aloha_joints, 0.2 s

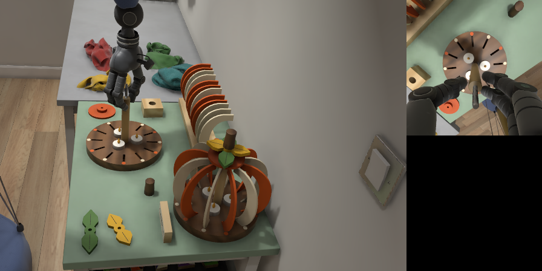R joints 116 25 -124 120 -59 10 -46, 639 -76 179, 0 0 -100, -68 -74 0, 26, tips 0 -25 176, 15 24 178, -15 24 178. Torso joints 690. Base. Camera 580 -1170 830, 23 79 -57, 97 -19 13
[2.028, 0.428, -2.168, 2.095, -1.031, 0.167, -0.812, 0.17, 0.000, -0.025, 0.176, 0.015, 0.024, 0.178, -0.015, 0.024, 0.178, 0.690, 0.000, 0.000, 0.000]

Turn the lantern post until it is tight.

[2.029, 0.429, -2.169, 2.095, -1.031, 0.167, -0.809, 0.13, 0.000, -0.021, 0.176, 0.015, 0.019, 0.178, -0.015, 0.019, 0.178, 0.690, 0.000, 0.000, 0.000]
